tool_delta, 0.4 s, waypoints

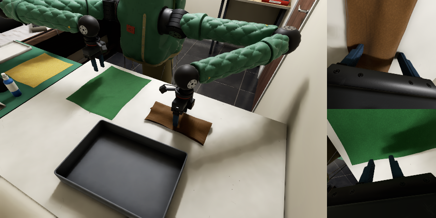R -316 543 816, 0 100 0, -48 0 -88, 36. L 96 587 523, 0 100 0, 48 0 88, 86. Base. Camera 1404, 3 72 69, 100 -4 0

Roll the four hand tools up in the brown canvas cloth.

R500500500 L498500505500500500460
